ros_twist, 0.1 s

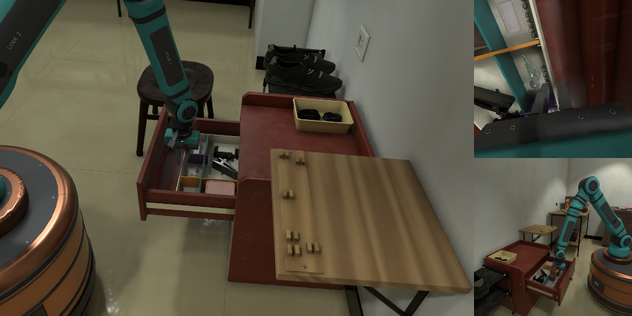R 540 378 346, 0 0 -100, -100 0 0, 17. Base. Camera 691 -646 1209, 3 78 -63, 100 3 8

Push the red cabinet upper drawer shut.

twist: {linear: {x: 0.000, y: -0.001, z: 0.208}, angular: {x: 0.00, y: 0.00, z: 0.00}}
gripper: {position: 0.017}
cmd_vel: {linear: {x: 0.000, y: 0.000}, angular: {z: 0.00}}
